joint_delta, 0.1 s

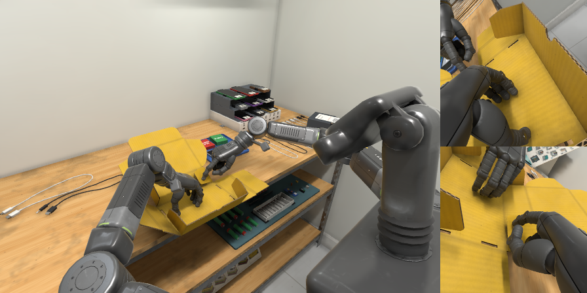R joints 103 41 -86 74 124 -54 -49, 643 -132 842, 8 23 -97, 33 91 24, 0, tips 32 78 95, 29 109 121, 5 40 64, -10 38 59, -22 37 55. L joints 97 27 -72 76 105 -76 -43, 582 46 837, 0 0 -100, 0 100 0, 53, tips 16 -14 124, 21 -81 125, 4 -82 125, -12 -84 122, -27 -82 111. Torso joints 133. Base. Camera 53 392 1384, 66 -59 -47, -66 -75 3

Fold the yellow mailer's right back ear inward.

R533591496590513479519500t501500499i500499500m500500500r500500500l500501499 L493498487498486500499503t500502500i500499501m500499501r500500500l499496498 B500500500
